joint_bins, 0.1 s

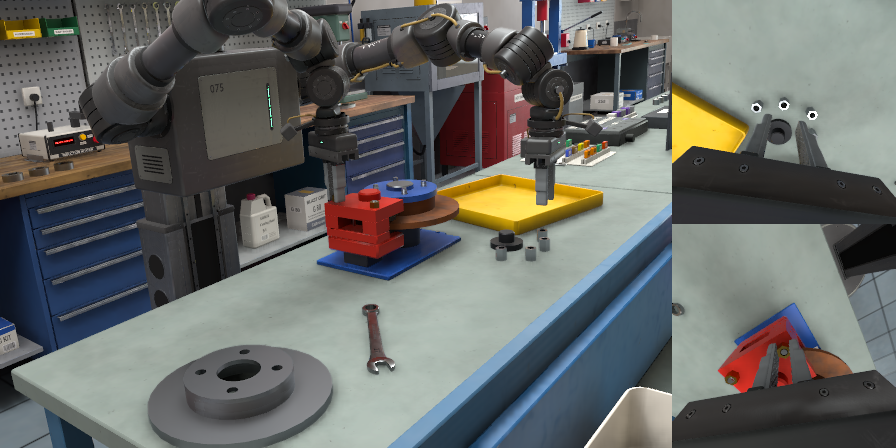R joints 120 -1 -105 118 -62 20 139, 377 1 145, 0 0 -100, -95 32 0, 16. L joints 107 11 -132 48 -71 38 -44, 683 268 111, 0 0 -100, 14 -99 0, 34. Torso joints 710. Base. Camera 1211 -940 459, -64 71 -29, 76 65 -7

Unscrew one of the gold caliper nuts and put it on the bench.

130 128 126 128 131 128 91 21 128 128 128 128 128 128 128 79 128 128 128 128
